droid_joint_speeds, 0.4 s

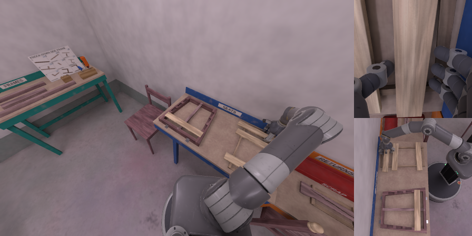R joints 52 62 11 66 -26 56 -20, 560 -511 35, 6 -4 -100, 82 -57 7, 61, tips 0 -43 175, 30 41 178, 0 41 178, -30 41 178. Torso joints 769. Base. Camera 16 163 853, 63 5 -77, 8 -100 0

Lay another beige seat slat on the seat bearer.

[-0.02, 0.08, -0.02, -0.16, -0.04, 0.20, -0.09, 0.60, 0.000, 0.000, 0.000, 0.000, 0.000, 0.000, 0.000, 0.000, 0.000, 0.000, 0.000, 0.000, 0.000, 0.000, 0.000, 0.000]
